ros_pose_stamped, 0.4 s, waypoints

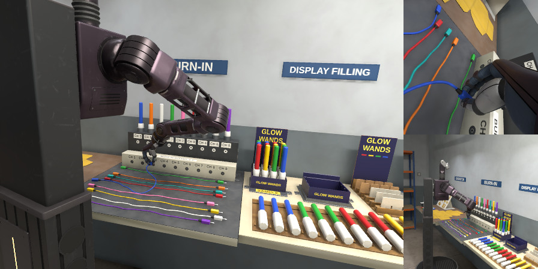R 401 66 72, 25 1 -97, -3 100 0, 7, tips 11 29 104, 20 48 105, 6 49 105, -9 36 47, -18 35 42. Base. Camera -379 -569 421, 88 43 -20, 45 -89 5
pose: {position: {x: 0.4015, y: 0.0665, z: 0.0720}, orientation: {x: -0.016, y: 0.992, z: 0.002, w: 0.124}}
gripper: {position: 0.0068}
thumb: {thumb_x: 0.0111, thumb_y: 0.0294, thumb_z: 0.1041}
index: {index_x: 0.0199, index_y: 0.0481, index_z: 0.1052}
middle: {middle_x: 0.0063, middle_y: 0.0494, middle_z: 0.1049}
ring: {ring_x: -0.0086, ring_y: 0.0358, ring_z: 0.0467}
little: {little_x: -0.0183, little_y: 0.0351, little_z: 0.0425}
base: {forward: 0.0000, left: 0.0000, turn_left: 0.000}

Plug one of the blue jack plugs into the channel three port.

pose: {position: {x: 0.4243, y: 0.0932, z: 0.0451}, orientation: {x: -0.129, y: 0.985, z: 0.013, w: 0.118}}
gripper: {position: 0.0000}
thumb: {thumb_x: 0.0134, thumb_y: 0.0466, thumb_z: 0.0974}
index: {index_x: 0.0181, index_y: 0.0400, index_z: 0.1022}
middle: {middle_x: 0.0051, middle_y: 0.0416, middle_z: 0.1014}
ring: {ring_x: -0.0087, ring_y: 0.0360, ring_z: 0.0464}
little: {little_x: -0.0179, little_y: 0.0351, little_z: 0.0424}
base: {forward: -0.0002, left: -0.0002, turn_left: 0.000}
